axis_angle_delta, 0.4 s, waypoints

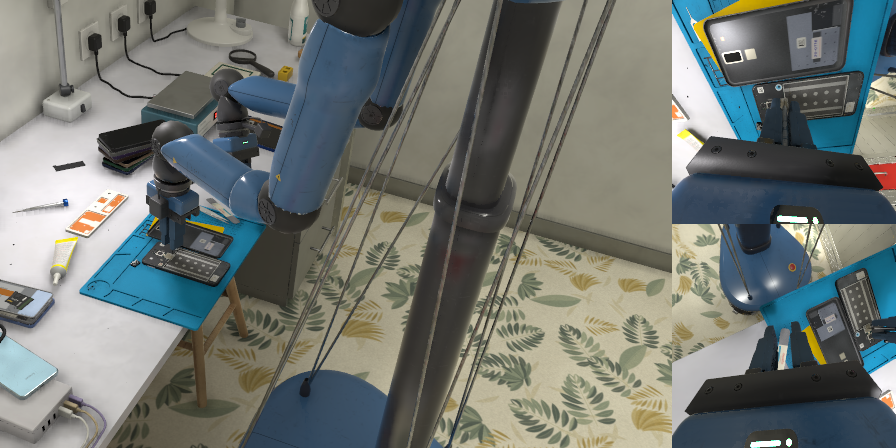R 349 -146 75, -34 33 -88, 25 93 26, 22. L 420 29 48, 0 0 -100, -95 32 0, 12. Base. Camera -130 1092 989, 17 -79 -59, -94 -30 13

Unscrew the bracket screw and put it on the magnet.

right position: 0.0 0.0 0.0
left position: 0.0 0.1 -0.1; rotation: 0.00 0.00 -1.00 51.9
base: 0.0 0.0 0.0
